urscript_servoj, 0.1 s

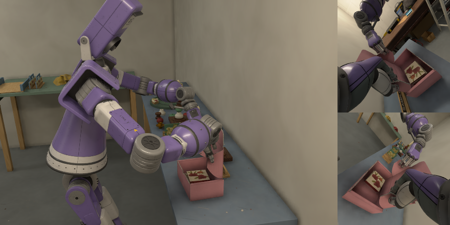R joints 59 55 -56 102 90 -56 -61, 456 -155 980, 27 4 -96, 2 100 4, 1, tips 15 35 124, 23 49 124, 6 53 124, -10 43 56. L joints 66 42 -67 104 77 -53 -42, 456 47 980, 27 -4 -96, -2 100 -5, 1, tips 16 -35 123, 23 -48 124, 6 -54 124, -10 -42 56. Torso joints 521. Base. Camera 113 -1343 1624, 14 93 -34, 99 -16 -3
servoj([1.0264, 0.9516, -0.9822, 1.7871, 1.5747, -0.9763, -1.0565]) # right
rq_move(253) # right
set_thumb([0.015, 0.035, 0.124]) # right
set_index([0.023, 0.049, 0.124]) # right
set_middle([0.006, 0.053, 0.124]) # right
set_ring([-0.010, 0.043, 0.056]) # right
servoj([1.1599, 0.7324, -1.1662, 1.8076, 1.3463, -0.9293, -0.7336]) # left
rq_move(253) # left
set_thumb([0.016, -0.035, 0.123]) # left
set_index([0.023, -0.048, 0.124]) # left
set_middle([0.006, -0.054, 0.124]) # left
set_ring([-0.010, -0.042, 0.056]) # left
set_torso([0.521])
set_base([0.000, 0.000, 0.0000])

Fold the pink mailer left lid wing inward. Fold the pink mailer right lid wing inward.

servoj([1.0187, 0.9513, -0.9868, 1.8113, 1.5231, -0.9432, -0.9484]) # right
rq_move(255) # right
set_thumb([0.015, 0.042, 0.122]) # right
set_index([0.022, 0.046, 0.123]) # right
set_ring([-0.010, 0.042, 0.056]) # right
servoj([1.1499, 0.7251, -1.1646, 1.8259, 1.2875, -0.9146, -0.6307]) # left
rq_move(255) # left
set_thumb([0.016, -0.045, 0.121]) # left
set_index([0.022, -0.046, 0.122]) # left
set_middle([0.005, -0.052, 0.123]) # left
set_ring([-0.010, -0.043, 0.055]) # left
set_base([0.000, 0.000, -0.0001])
